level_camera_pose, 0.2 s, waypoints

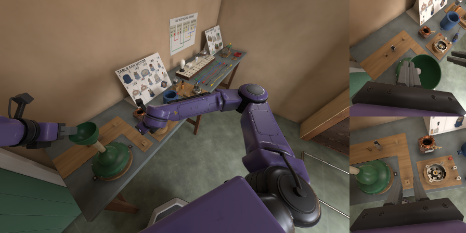R -154 465 337, -45 82 36, 62 0 78, 30. L -379 355 243, 2 81 58, 100 -1 -2, 4. Base. Camera 1432, 0 75 66, 100 0 0
R461616334455582536562500578030 L405589311502581558600499498004 B500500500

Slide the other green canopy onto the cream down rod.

R461616334455581536562500578029 L405598311501582557600500498000
